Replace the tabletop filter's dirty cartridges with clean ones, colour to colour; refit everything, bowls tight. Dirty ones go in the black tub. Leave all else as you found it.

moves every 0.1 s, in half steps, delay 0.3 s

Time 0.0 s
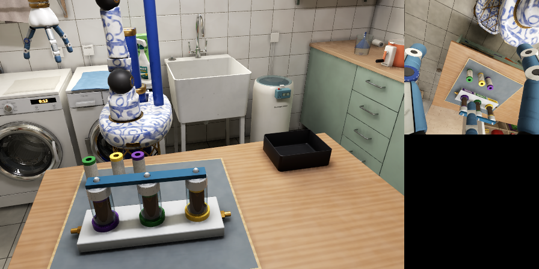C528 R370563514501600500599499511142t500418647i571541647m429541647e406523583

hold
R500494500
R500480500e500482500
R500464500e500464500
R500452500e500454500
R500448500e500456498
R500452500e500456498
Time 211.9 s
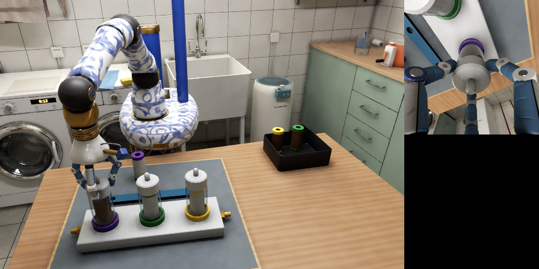C528 R431622406500600500432500427052t500466646i529516646m470517646e442539484

R498496500500384502500
R498496500502384500500i478489491
R498496500502384500500
R498496500500386500500
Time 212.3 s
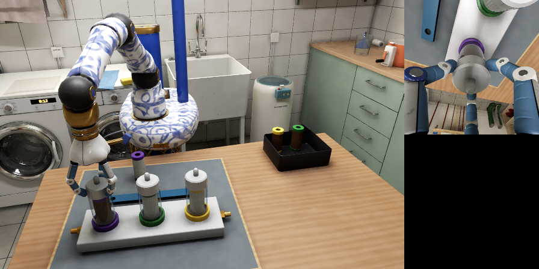C528 R431622406500600500509500400052t500466646i529516646m471517646e437538485

R498496500500386500500
R498496500500384500500
R498496498500384500500
R498496498500384502500
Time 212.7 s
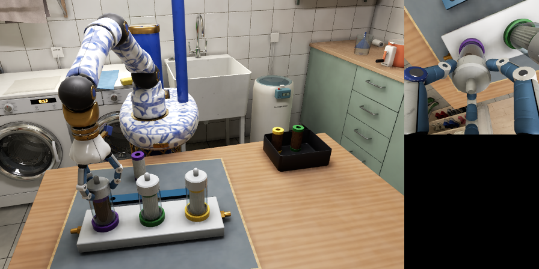C528 R431622406500600500580500440052t500466646i529516646m471517646e433538485

R500498498500384502500
R500498500500384500500e470506502
R500498500500386500500
R500498498500386500500t500515495i477489490
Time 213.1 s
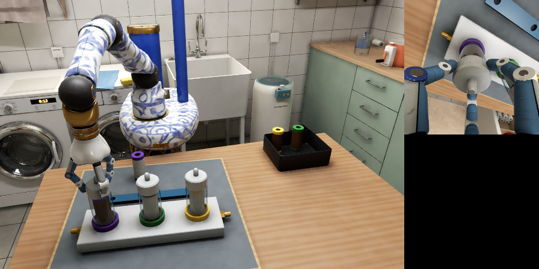C528 R431622406499600500598501521052t500467646i530517646m471518646e428539485

R500498500502384500500
R500498500502392500500
R500498500500410500500
R500498500500438500500
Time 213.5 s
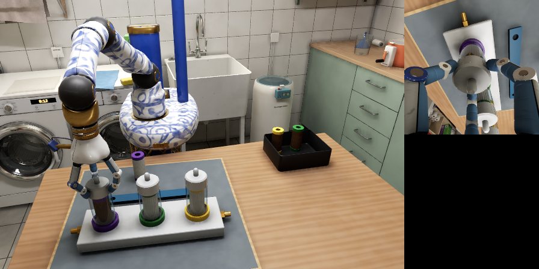C528 R431622406500600500550500587052t500467646i530517646m471518646e423541485

R500498500500470500500
hold
hold
R500498500500504500500t500511497i483491494m517491494
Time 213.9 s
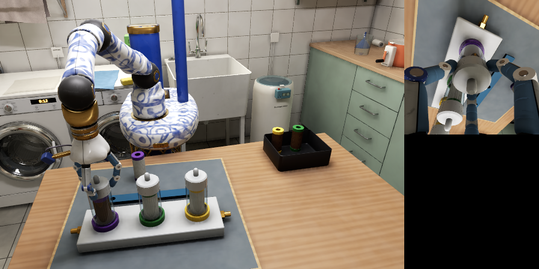C528 R431622406500600500495500600052t500467646i529517646m470517646e419542485

R500500500500506500500t500504499i494497498m506497498
R500500500500508500500t500499500i500501500m499500500
R500500500500512500500t500499500i501501500m499500500
R500500500500534500500t500498500i501501500m499500500
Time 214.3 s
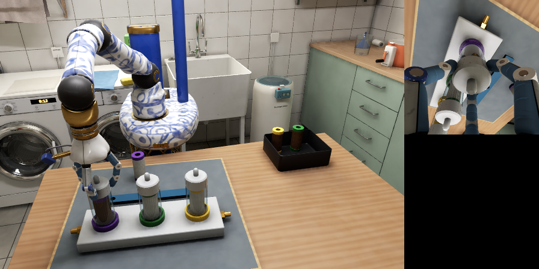C528 R431622406500600500495500600052t500467646i529517646m470518646e419542485

R500498502500562500500t500498500i501501500m498500500
R502498500500588500500t500495500i504503500m496502500
R502498500500606500500t500495500m495502500
R500500500500614500500m497502500
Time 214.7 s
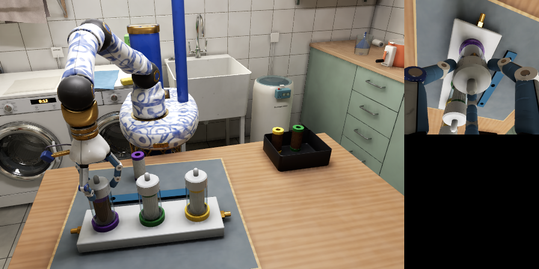C528 R431622406501600500514500599057t500464646i531518647m468519646e420542485

R500498502500614500500i502500500
R500498502500614500500
R500500500500614500500i501500500
R500500500500614500500
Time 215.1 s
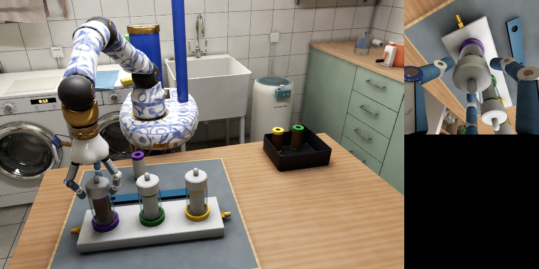C528 R431622406500600500579500562066t500459646i535521646m464521646e424540485

R500498500500614500500
R500498500498614500500
R500500500498614500500
R500500500500614500500
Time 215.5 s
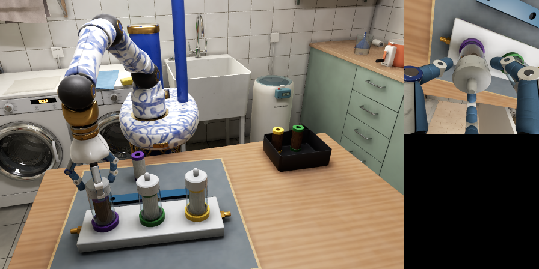C528 R431622406500600500599500483067t500459646i536521646m464521646e429539485

R500500500500614500500
R500500500500614500500
R500498500500614500500
R498498500500614500500
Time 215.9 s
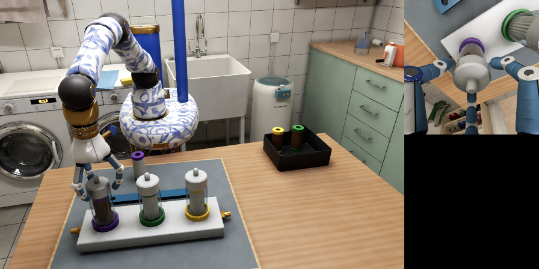C528 R431621406500600500554500416067t500459646i536521646m464521646e433538485

R498500500498614500500
R500500500498614500500
R500500502500614500500
R500500500500614498500
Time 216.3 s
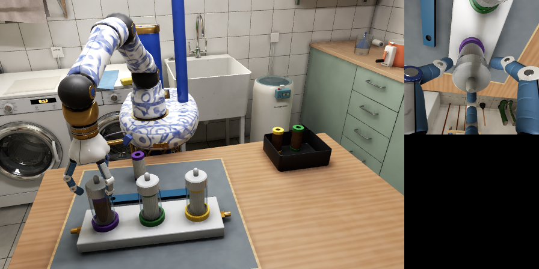C528 R431621406500600500473500404067t500459646i536521646m464521646e438538484

R500500500498614500500
R500498500500614500500
R500498500500614500500
R498500500500616500500
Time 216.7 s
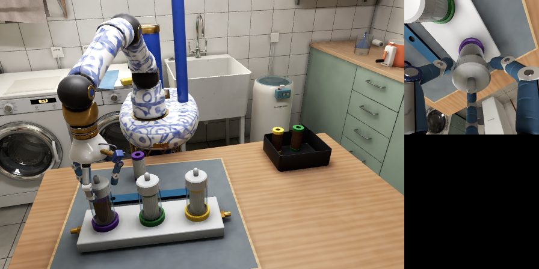C528 R430621406500600500411500455067t500459646i536521646m464521646e442538484

R500500500500616500500
R500500500500614500500
R500500500500614500500
R500500502500614500500
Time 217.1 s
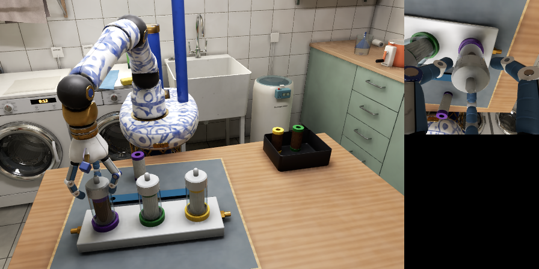C528 R430621406500600500407500537067t500459646i536521646m464521646e447540483

R500500500500612500500
R500500500500598502500
R500500500500578502500
R500498500500544500500
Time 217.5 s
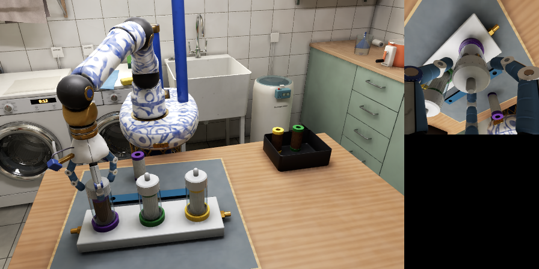C528 R430621406500600500465500594067t500459646i536521646m464521646e451541483

R500500500500516500500
hold
hold
Rt500502500i498499500m502499500
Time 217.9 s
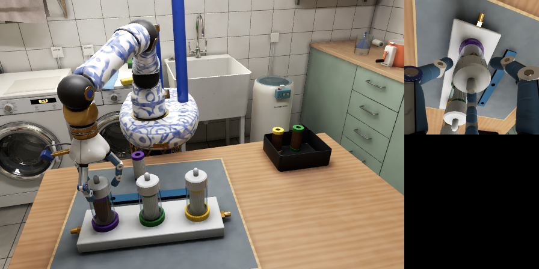C528 R430621406500600500511500599067t500459646i536521646m464521646e454543482

Rt500507500i493496500m507496500
Rt500511500i490494500m510494500
Rt500508500i493496500m507496500
Rt500503499i495497498m505497498
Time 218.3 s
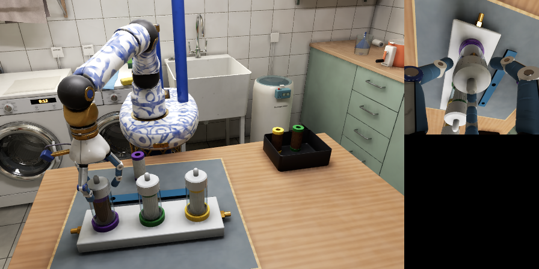C528 R430621406500600500511500599065t500460646i535520646m465520646e455543482

Rt500509497i486492495m514492495
Rt500516494i479488491m521487491
hold
R498498500500496500500
R498498500500470500500
R500498502500440500500
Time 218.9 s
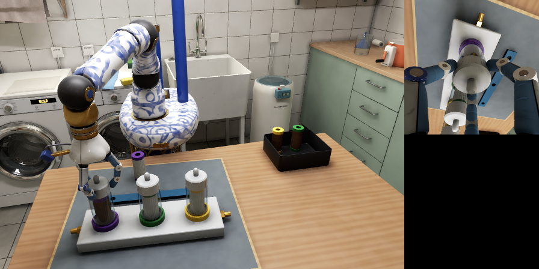C528 R430622406500600500511500599052t500466646i529517646m470517646e455543482

R500496502500412500500m521489492
R500496500500394500500
R500498500500386500500
R500496502500384500500
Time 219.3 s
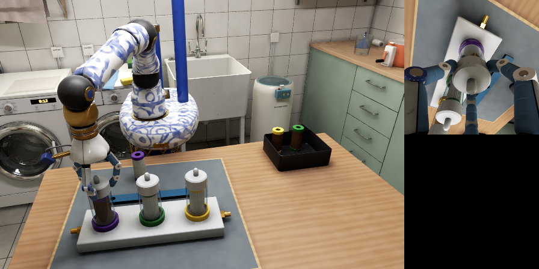C528 R430622406500600500490500599052t500466646i528517646m470517646e453542482

R500496502500384500500
R500496502500384500500
R500496502500384500500
R498496502500384500500
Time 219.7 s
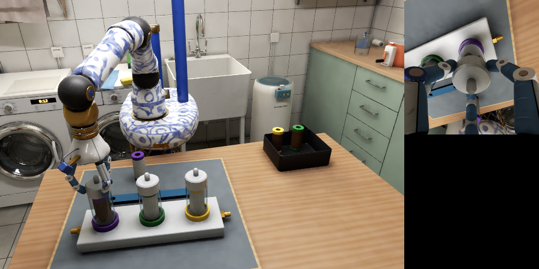C528 R430621406500600500421500562052t500466646i529517646m470517646e449540483

R498496502500384500500
R500496502500384500500
R500496502500386500500
R498496502500386500500
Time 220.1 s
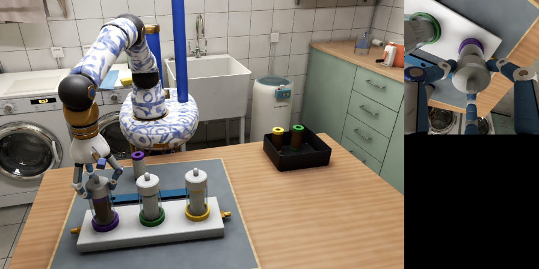C528 R431621406500600500402500482052t500466646i529517646m471517646e445538484

R498496502500384500500
R498496502500384500500
R500496500500384502500i481488492
R500496500500384502500
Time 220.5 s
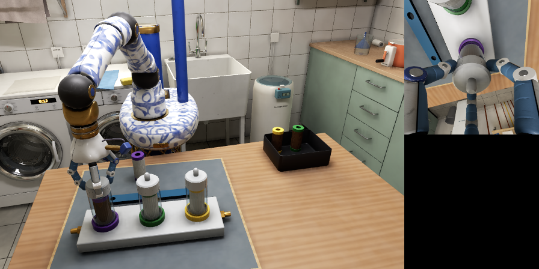C528 R431621406500600500448500415052t500466646i529517646m471517646e440538485

R500496502502384500500
R498496502502386500500
R500494500500386500500
R500494500500384500500
